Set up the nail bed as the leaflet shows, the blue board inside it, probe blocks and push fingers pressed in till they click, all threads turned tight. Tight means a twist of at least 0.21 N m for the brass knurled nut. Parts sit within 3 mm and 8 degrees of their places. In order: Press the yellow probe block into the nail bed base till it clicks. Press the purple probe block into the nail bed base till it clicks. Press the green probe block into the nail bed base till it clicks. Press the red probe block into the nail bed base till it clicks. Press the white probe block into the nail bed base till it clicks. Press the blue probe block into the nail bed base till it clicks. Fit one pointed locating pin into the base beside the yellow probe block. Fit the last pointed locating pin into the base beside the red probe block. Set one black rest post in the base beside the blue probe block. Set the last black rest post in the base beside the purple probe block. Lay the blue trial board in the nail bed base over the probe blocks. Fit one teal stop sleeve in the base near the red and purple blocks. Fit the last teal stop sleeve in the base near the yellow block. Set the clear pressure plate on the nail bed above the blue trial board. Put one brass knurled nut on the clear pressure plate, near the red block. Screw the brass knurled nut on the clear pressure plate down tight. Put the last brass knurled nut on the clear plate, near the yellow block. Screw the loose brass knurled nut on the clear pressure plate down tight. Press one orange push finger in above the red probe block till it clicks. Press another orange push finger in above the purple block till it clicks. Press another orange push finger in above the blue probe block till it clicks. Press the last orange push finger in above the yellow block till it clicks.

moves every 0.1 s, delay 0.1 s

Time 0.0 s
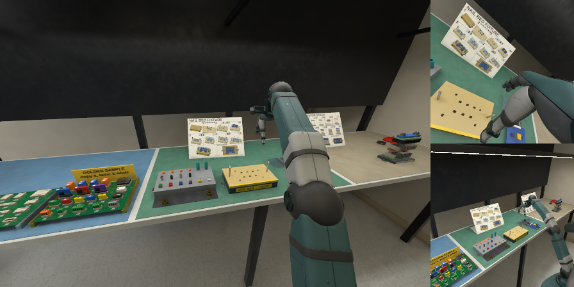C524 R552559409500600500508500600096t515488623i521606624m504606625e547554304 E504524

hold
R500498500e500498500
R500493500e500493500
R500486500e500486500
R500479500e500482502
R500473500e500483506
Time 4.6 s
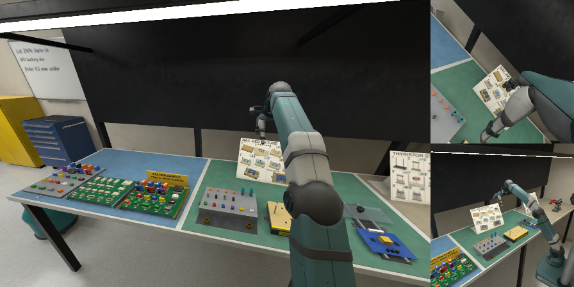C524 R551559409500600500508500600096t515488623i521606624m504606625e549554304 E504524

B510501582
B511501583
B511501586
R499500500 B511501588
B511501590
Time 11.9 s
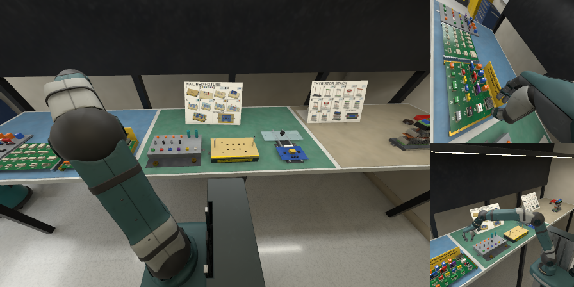C543 R370592389500600499439500579023t515529624i521565625m504567625e445537299 E408543

R583526537500516499500
R586527531500517499500
R588528525500517500500
R590528517501517500500
R590527510501517499500
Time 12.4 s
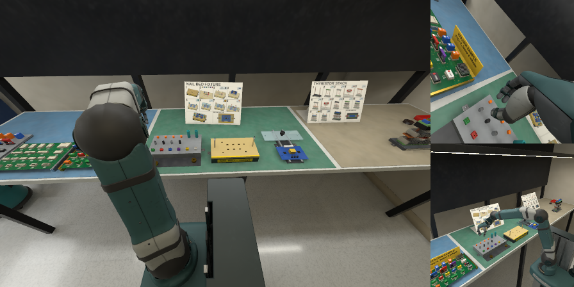C543 R411606404499600499465500594024t515528625i521566626m504567625e455534298 E408543

R585526503500516499500
R578524498500515499500
R566520495500513499500
R554516493500510499500
R539512494500507499500
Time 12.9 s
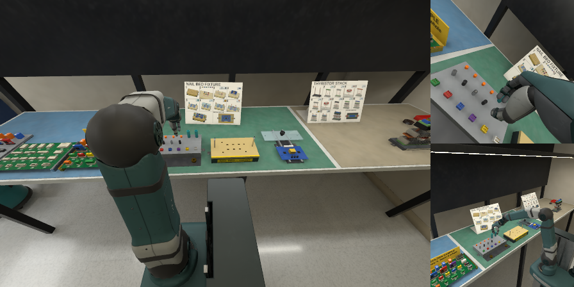C543 R448618404499600500490500600024t515528625i521566626m504567625e463533294 E408543

R527508496500505499500
R515504498
hold
hold
hold
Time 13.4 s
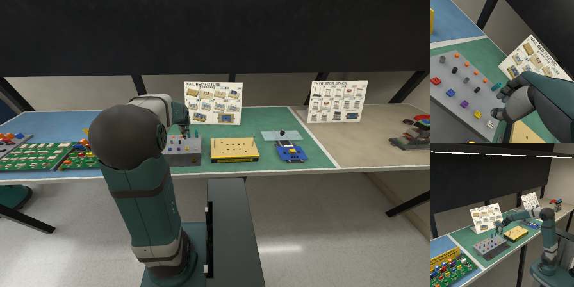C543 R457621402500600500496500600024t515528625i521566626m504567625e465532293 E408543

hold
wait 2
R499509499
R499518498
R498528497
R497534497
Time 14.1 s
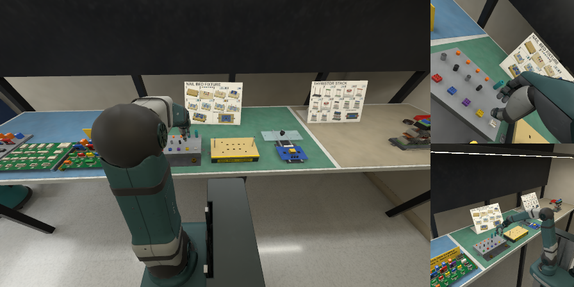C543 R457626402500600500496500600024t515528625i521566626m504567625e465533294 E408543

R498534497
R498529498500500500500
R499521499
R499515499
R500507500
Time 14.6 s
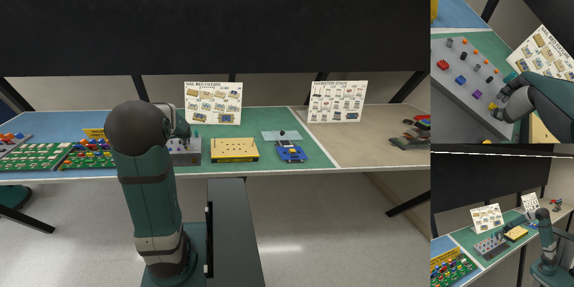C543 R456640401500600500495500600024t515528625i521566626m504567625e465535301 E408543

R500503500
R500500500
hold
hold
R500506500
R499511501
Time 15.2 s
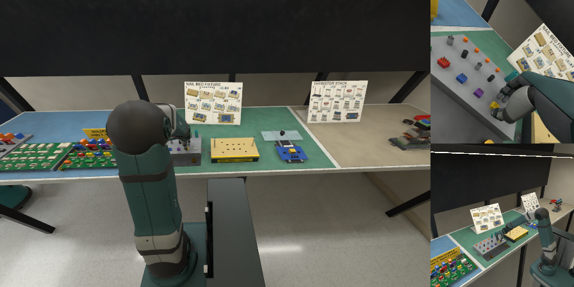C543 R456641401500600500495500600024t515528625i521566626m504567625e465535302 E408543

R499509501
hold
R500500499
hold
hold
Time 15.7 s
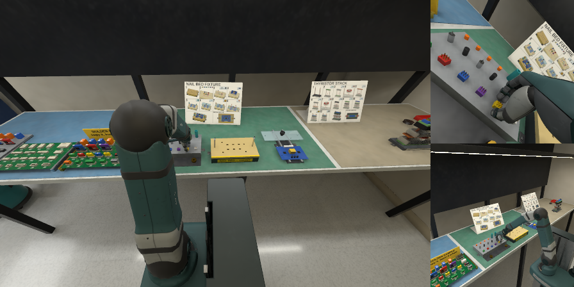C543 R456644401500600500495500600024t515528625i521566626m504567625e465536304 E408543

Rt500506500i500494500m500495500
hold
Rt500506500i500494500m500495500
Rt500505500i500494500m500495500
Rt499500500i500494500m500495500
Ri500499499m500495500
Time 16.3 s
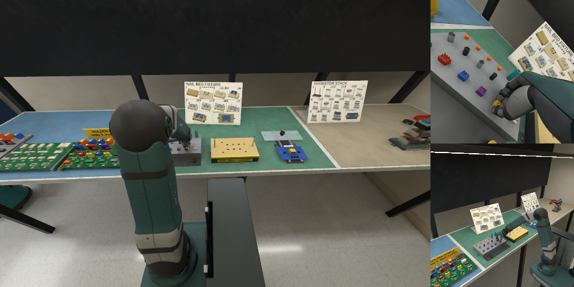C543 R456644401500600500495500600012t515533625i521560626m504561625e465536304 E408543

Rt500507498i500495498m500499499
Rt502517495i499491497m500499499
Rt503524491i499486495m500496497
Rt503523491i499485494m500494497
R500498500t503522492i499484494m500493497
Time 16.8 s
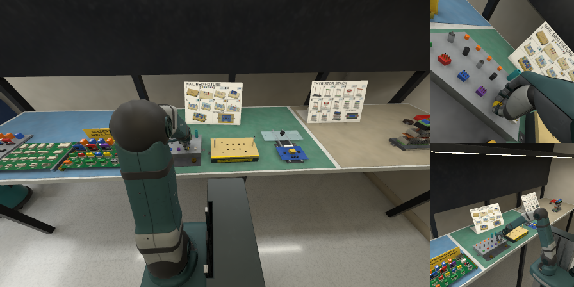C543 R456644401500600500495500600009t515535624i521558626m504560625e465536304 E408543

R500489500
R500476500
R500462500m501493497
R500453499
R501454496
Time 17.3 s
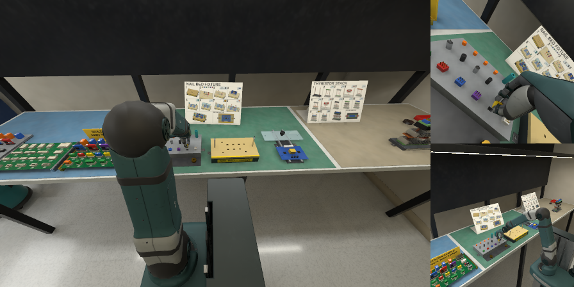C543 R456636401500600500495500600009t515535624i522558626m504559625e465534299 E408543

R502460494
R502473492
R502484491
R502493494
hold
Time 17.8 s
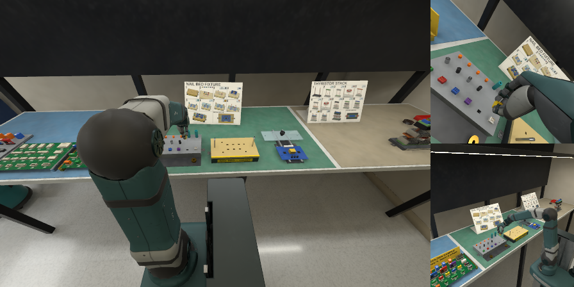C543 R457618398500600500496500600009t515535624i522558626m504559625e466531288 E408543

hold
hold
B499500500
B493500500
B481500501
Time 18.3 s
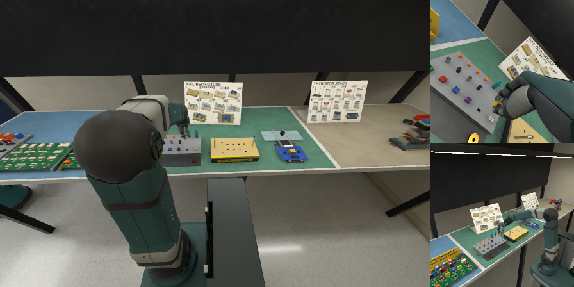C543 R457618397500600500496500600009t515535624i522558626m504559625e466531287 E408543

B467500502
B455500503
B445500503
B438500503
B435500503
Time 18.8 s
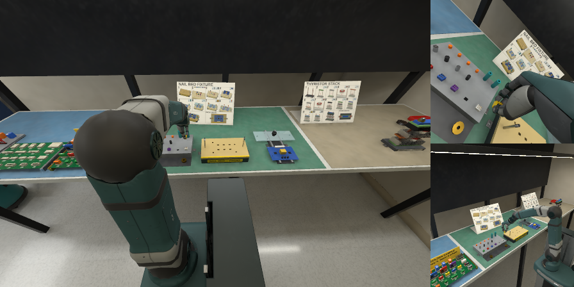C543 R457618397500600500496500600009t515535624i522558626m504559625e466531287 E408543

B434500503
B438500503
B444500503
B454500502
B466500502
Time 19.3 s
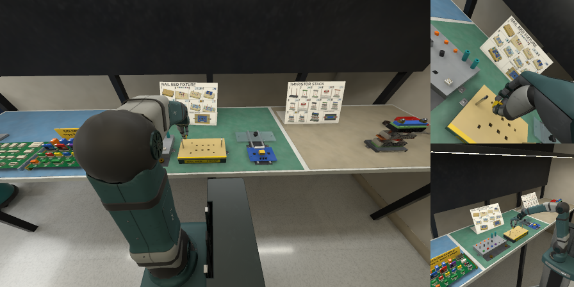C543 R457618397500600500496500600009t515535624i522558626m504559625e465531287 E408543

Rt504521492 B480500501
hold
hold
hold
hold
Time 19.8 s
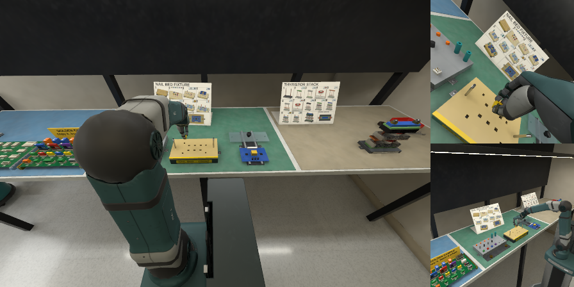C543 R457618397500600500496500600009t515535624i522558626m504559625e466531287 E408543

hold
hold
hold
R501508500
R502518500
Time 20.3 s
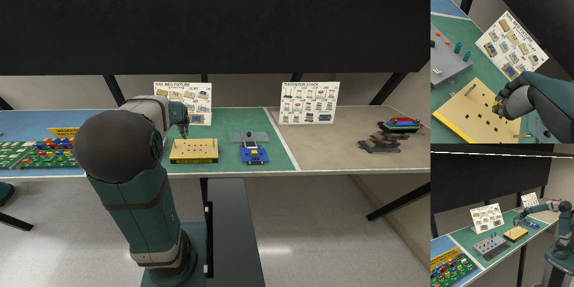C543 R457618397500600500496500600009t515535624i522558626m504559625e466531287 E408543

R502528500500501500500
R503533500
R503533499
R502528499
R501521500
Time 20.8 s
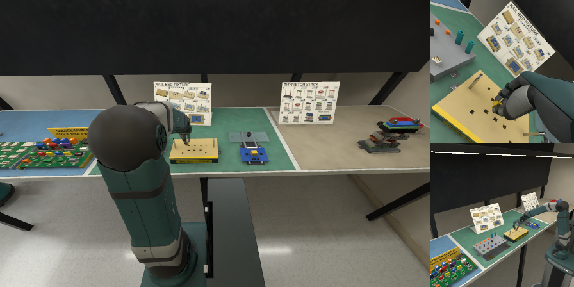C543 R458631397500600500497500600009t515535624i522558626m504559625e466532293 E408543

R501515500
R500507500
hold
hold
hold
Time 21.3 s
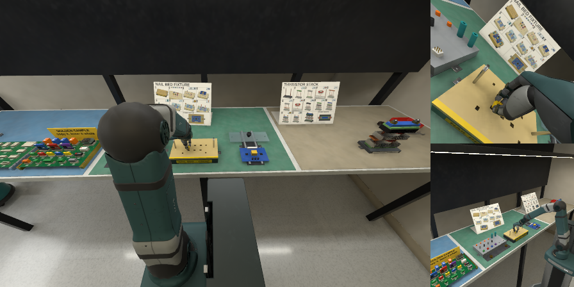C543 R458638397500600500497500600009t515535624i522558626m504559625e465533297 E408543

hold
R500501500
R500502500
R500503500
R500503500
R500503500
R500503500
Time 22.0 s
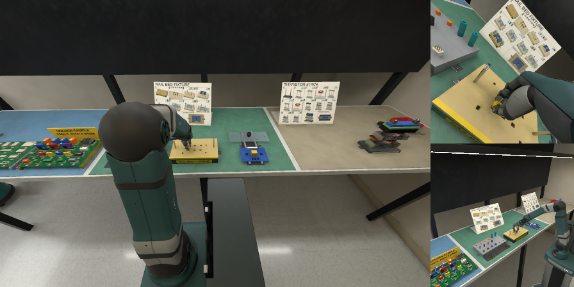C543 R458639397500600500497500600009t515535624i522558626m504559625e465533297 E408543

R500503500
R500503500
R500503500
R500503500
hold
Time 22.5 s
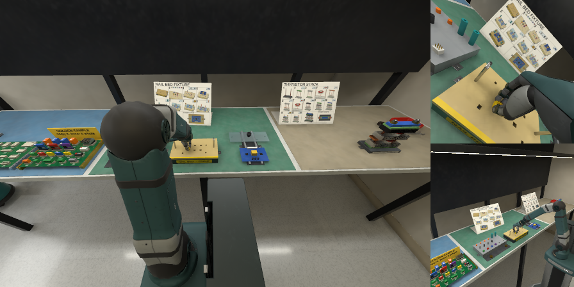C543 R458640397500600500497500600009t516535624i522558626m504559625e465534298 E408543

hold
hold
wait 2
R500505500
R500510499
R500511499
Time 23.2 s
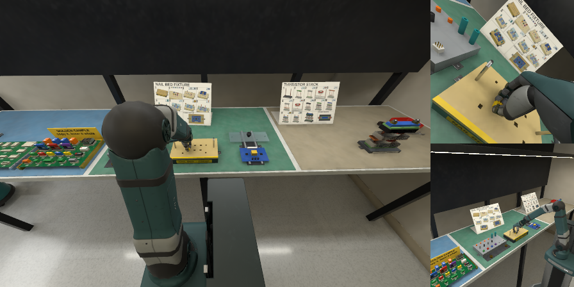C543 R459641397500600500497500600008t516535624i522557626m504559625e465534299 E408543

R500512499
R500512500t502522492
R500511499
R500508499
R500506500
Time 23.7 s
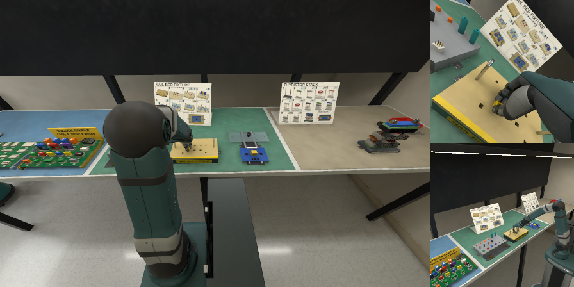C543 R458642397500600501497499600008t515535624i521557626m504558624e465534300 E408543

R500503500
R500502499
R500502500
hold
hold
R500500500
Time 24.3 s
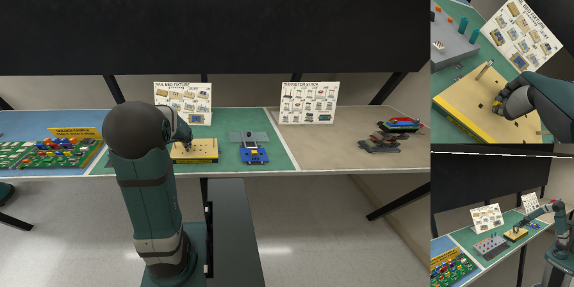C543 R459641397500600500497500600009t515535624i522557626m504559625e465534299 E408543

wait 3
Rt501514496i499491497m500496499
Rt500502500i500498500m500499500
Rt500498500i500502500m500502500
Rt500497500i500504500m500504500
Rt500493499i500510499m500508499
Rm500506500
Rt500497499i500505499m500503500
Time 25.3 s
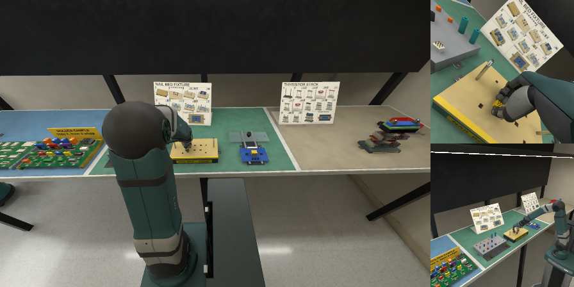C543 R459642397500600500497500600021t515529624i522565626m504565625e465534299 E408543

Ri499500500
R500497500
R500489500i500499500
R500478500t500500501
R500466500
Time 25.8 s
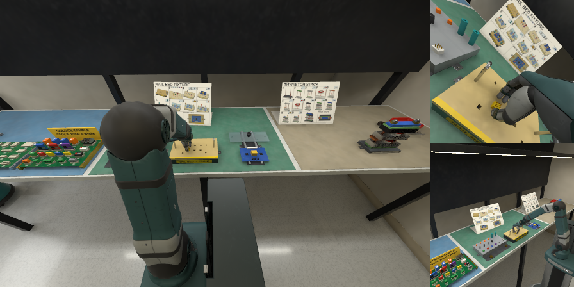C543 R459639397500600500497500600024t515527624i521566625m504566625e465534298 E408543

R500461502
R501463506
R501472510
R502483512500501500500
R501492511
